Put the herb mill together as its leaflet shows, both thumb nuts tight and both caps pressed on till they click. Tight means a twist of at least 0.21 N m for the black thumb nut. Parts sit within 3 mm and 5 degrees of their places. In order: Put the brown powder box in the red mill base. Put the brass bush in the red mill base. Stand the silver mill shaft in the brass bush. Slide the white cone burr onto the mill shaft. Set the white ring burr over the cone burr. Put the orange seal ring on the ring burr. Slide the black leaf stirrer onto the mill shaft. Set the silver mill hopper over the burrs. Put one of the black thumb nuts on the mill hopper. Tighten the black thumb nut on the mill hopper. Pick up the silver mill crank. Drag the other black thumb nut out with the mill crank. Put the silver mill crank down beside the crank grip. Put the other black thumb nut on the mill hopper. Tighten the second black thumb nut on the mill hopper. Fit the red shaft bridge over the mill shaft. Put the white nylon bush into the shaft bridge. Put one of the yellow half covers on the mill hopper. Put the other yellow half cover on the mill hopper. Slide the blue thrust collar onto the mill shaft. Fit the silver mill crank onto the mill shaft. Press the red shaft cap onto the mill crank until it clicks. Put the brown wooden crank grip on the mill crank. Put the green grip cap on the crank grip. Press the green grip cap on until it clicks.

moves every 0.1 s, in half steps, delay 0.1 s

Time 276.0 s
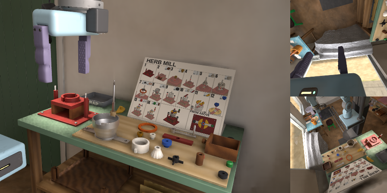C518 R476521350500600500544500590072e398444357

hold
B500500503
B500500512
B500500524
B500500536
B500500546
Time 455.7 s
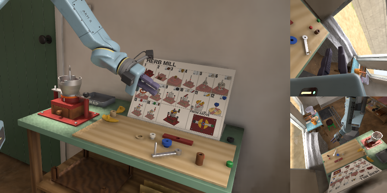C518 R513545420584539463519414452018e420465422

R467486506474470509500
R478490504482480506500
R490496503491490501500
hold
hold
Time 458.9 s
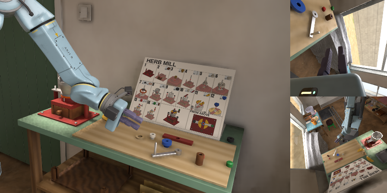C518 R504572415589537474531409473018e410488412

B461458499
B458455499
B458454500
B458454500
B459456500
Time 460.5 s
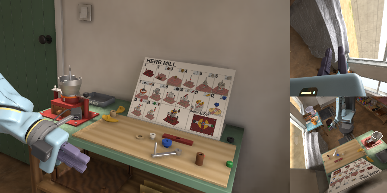C518 R476572358589537474530409473018e382488356

R514506527516500495500
R521510539524500495500
R525510548530500493500
R528510552534500493500
R528512556536500491500
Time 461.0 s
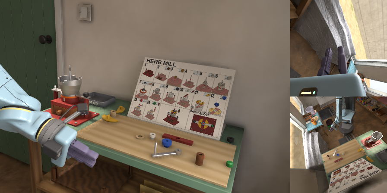C518 R480573366590538480527414457018e386491357

R530510555536500491500
R527510554534500493500
R529510553534500493500
R529510553533500491500
R529512553533500491500
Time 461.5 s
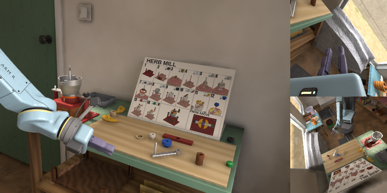C518 R488576381593536492521431431018e393497359

R527510554534500493500
R527510554534500493500
R529510553534500493500
R529510553534500493500
R527508554535500490500
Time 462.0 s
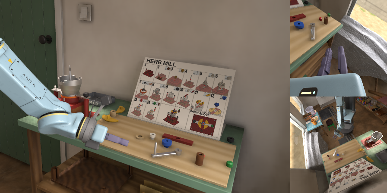C518 R496579396595530501515456412018e401505363

R527510554535500490500
R529510553534500493500
R528510552534500493500
R525508551531500492500
R520508542525500494500
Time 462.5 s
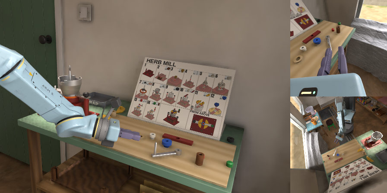C518 R504582411597521509512486402018e408516367

R516504528518498494500
R507502513509498496500
hold
R498500501
hold
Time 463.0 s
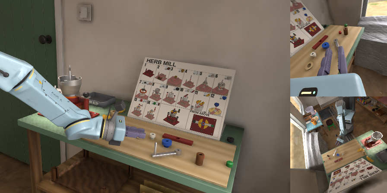C518 R507583417598516512512500401018e411522369

hold
hold
R501500502
hold
R501500502
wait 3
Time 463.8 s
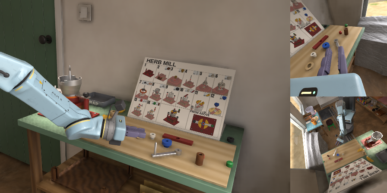C518 R507583418598516512512500401018e411522369

R514506499
R531512502500498500500
R544524503
R544530503500498500500e533546494
R532534504
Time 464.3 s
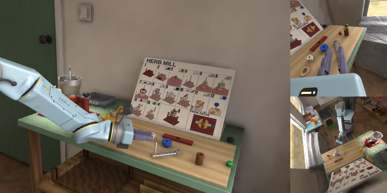C518 R514587418598516513513500401018e414527369

R516534501500498500500
R502526506
R501516504
hold
R500502500
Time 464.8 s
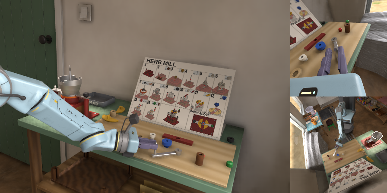C518 R518593419598516514514500401018e419535370

R500500500500500500482
hold
hold
hold
hold
